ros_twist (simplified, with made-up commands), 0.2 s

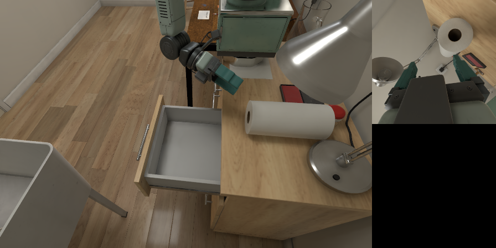R 406 -70 983, 46 84 -29, -59 4 -80, 94. Camera 837 -142 1369, -59 -11 -80, -12 99 -5

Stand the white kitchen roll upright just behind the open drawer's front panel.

twist: {linear: {x: 0.021, y: -0.010, z: -0.060}, angular: {x: 0.12, y: -0.51, z: 0.48}}
gripper: {position: 0.094}
